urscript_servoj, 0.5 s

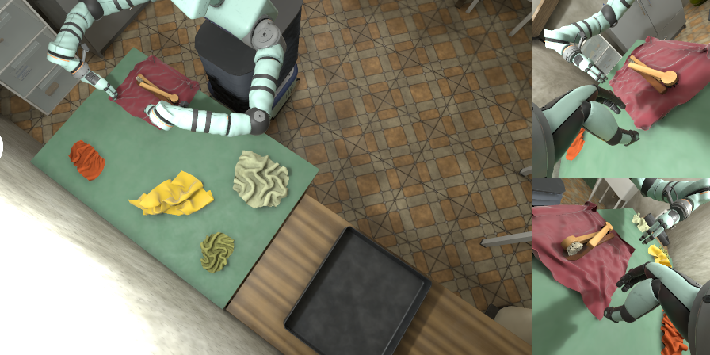R joints 89 63 -36 85 142 -106 -14, 620 -189 54, 0 0 -100, 0 100 0, 40, tips 12 13 104, 18 65 105, 3 66 105. L joints 106 55 -54 90 136 -89 -6, 602 52 81, 0 0 -100, 0 100 0, 44, tips 13 -11 104, 18 -67 105, 3 -68 105. Torso joints 40. Base. Camera 797 667 1245, -20 -15 -97, -57 82 -1
servoj([1.5494, 1.1080, -0.6259, 1.4921, 2.4791, -1.8460, -0.2424]) # right
rq_move(127) # right
set_thumb([0.012, 0.013, 0.104]) # right
set_index([0.018, 0.065, 0.105]) # right
set_middle([0.003, 0.066, 0.105]) # right
servoj([1.8503, 0.9643, -0.9471, 1.5636, 2.3658, -1.5468, -0.0975]) # left
rq_move(117) # left
set_thumb([0.013, -0.011, 0.104]) # left
set_index([0.018, -0.067, 0.105]) # left
set_middle([0.003, -0.068, 0.105]) # left
set_torso([0.040])
set_base([0.000, 0.000, 0.0000])

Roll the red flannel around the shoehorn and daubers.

servoj([1.4987, 1.0728, -0.6241, 1.5079, 2.4082, -1.7939, -0.2714]) # right
rq_move(126) # right
set_thumb([0.013, 0.013, 0.104]) # right
set_index([0.018, 0.066, 0.106]) # right
servoj([1.7721, 0.9132, -0.9567, 1.5531, 2.2658, -1.4784, -0.1468]) # left
set_middle([0.003, -0.067, 0.105]) # left
